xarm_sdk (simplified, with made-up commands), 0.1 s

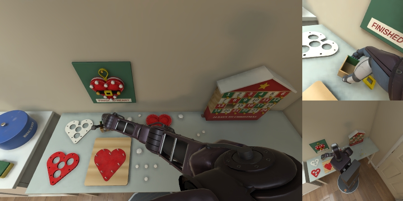R 577 46 813, 6 34 -94, 99 -17 0, 56, tips 13 5 105, 20 74 105, 5 74 105, -8 34 55, -18 33 50. Base. Head -26 52. Camera 119 -34 1522, 56 -27 -79, -44 -90 0
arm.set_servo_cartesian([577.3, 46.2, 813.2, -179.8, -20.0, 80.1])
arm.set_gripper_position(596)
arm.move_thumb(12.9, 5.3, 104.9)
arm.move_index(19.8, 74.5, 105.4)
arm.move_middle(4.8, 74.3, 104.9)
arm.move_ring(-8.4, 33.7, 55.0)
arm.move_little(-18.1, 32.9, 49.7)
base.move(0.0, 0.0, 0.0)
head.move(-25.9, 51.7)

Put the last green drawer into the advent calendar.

arm.set_servo_cartesian([577.3, 46.4, 813.5, -179.8, -19.9, 80.1])
arm.set_gripper_position(564)
arm.move_thumb(12.9, 7.3, 104.9)
arm.move_index(19.8, 69.5, 105.4)
arm.move_middle(4.8, 69.3, 105.9)
arm.move_ring(-8.4, 33.7, 56.4)
arm.move_little(-17.0, 32.9, 50.1)
base.move(-0.1, -0.2, 0.0)
head.move(-25.7, 51.6)
